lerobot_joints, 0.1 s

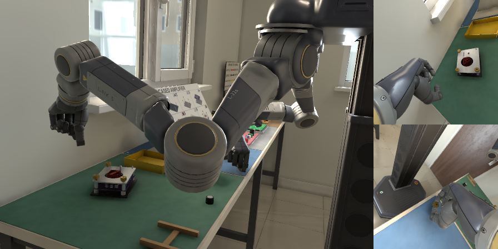R joints 92 47 -114 110 84 -89 -93, 233 -169 1, -5 9 -100, -51 85 10, 3, tips 18 33 106, 18 58 108, 6 43 66, -10 40 59, -21 40 53. L joints 66 62 -62 87 76 -78 -26, 530 316 171, 3 -5 -100, -82 57 -6, 14, tips 17 -26 107, 17 -68 108, 6 -43 75, -10 -40 66, -21 -39 60. Torso joints 536. Base. Camera 6 882 386, 38 -90 -21, -92 -40 5
{"right_j1.pos": 91.7, "right_j2.pos": 46.8, "right_j3.pos": -113.9, "right_j4.pos": 110.1, "right_j5.pos": 84.3, "right_j6.pos": -89.2, "right_j7.pos": -93.3, "right_grip.pos": 3, "right_thumb_x.pos": 17.9, "right_thumb_y.pos": 33.0, "right_thumb_z.pos": 106.3, "right_index_x.pos": 18.3, "right_index_y.pos": 58.1, "right_index_z.pos": 108.0, "right_middle_x.pos": 6.3, "right_middle_y.pos": 43.4, "right_middle_z.pos": 66.2, "right_ring_x.pos": -9.5, "right_ring_y.pos": 40.0, "right_ring_z.pos": 58.5, "right_little_x.pos": -21.2, "right_little_y.pos": 39.6, "right_little_z.pos": 53.5, "left_j1.pos": 65.9, "left_j2.pos": 61.6, "left_j3.pos": -61.5, "left_j4.pos": 87.2, "left_j5.pos": 76.5, "left_j6.pos": -77.7, "left_j7.pos": -25.6, "left_grip.pos": 15, "left_thumb_x.pos": 16.6, "left_thumb_y.pos": -26.0, "left_thumb_z.pos": 106.7, "left_index_x.pos": 17.1, "left_index_y.pos": -67.6, "left_index_z.pos": 108.0, "left_middle_x.pos": 6.4, "left_middle_y.pos": -43.3, "left_middle_z.pos": 74.5, "left_ring_x.pos": -9.8, "left_ring_y.pos": -40.0, "left_ring_z.pos": 66.0, "left_little_x.pos": -21.4, "left_little_y.pos": -38.8, "left_little_z.pos": 59.6, "t1.pos": 535.8, "forward.pos": 0.0, "left.pos": 0.0, "turn_left.pos": 0.0}

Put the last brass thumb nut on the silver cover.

{"right_j1.pos": 90.8, "right_j2.pos": 47.4, "right_j3.pos": -110.2, "right_j4.pos": 113.7, "right_j5.pos": 86.3, "right_j6.pos": -90.8, "right_j7.pos": -88.1, "right_grip.pos": 0, "right_thumb_x.pos": 17.9, "right_thumb_y.pos": 36.9, "right_thumb_z.pos": 103.6, "right_index_x.pos": 19.5, "right_index_y.pos": 51.1, "right_index_z.pos": 104.6, "right_middle_x.pos": 6.3, "right_middle_y.pos": 43.3, "right_middle_z.pos": 64.7, "right_ring_x.pos": -9.6, "right_ring_y.pos": 40.8, "right_ring_z.pos": 56.9, "right_little_x.pos": -21.1, "right_little_y.pos": 40.3, "right_little_z.pos": 52.6, "left_j1.pos": 65.9, "left_j2.pos": 61.6, "left_j3.pos": -61.5, "left_j4.pos": 87.2, "left_j5.pos": 76.5, "left_j6.pos": -77.7, "left_j7.pos": -25.7, "left_grip.pos": 15, "left_thumb_x.pos": 16.6, "left_thumb_y.pos": -26.1, "left_thumb_z.pos": 106.7, "left_index_x.pos": 17.1, "left_index_y.pos": -68.2, "left_index_z.pos": 107.2, "left_middle_x.pos": 6.4, "left_middle_y.pos": -44.0, "left_middle_z.pos": 74.0, "left_ring_x.pos": -9.8, "left_ring_y.pos": -40.0, "left_ring_z.pos": 66.0, "left_little_x.pos": -20.7, "left_little_y.pos": -39.3, "left_little_z.pos": 59.6, "t1.pos": 535.8, "forward.pos": 0.1, "left.pos": 0.0, "turn_left.pos": 0.0}
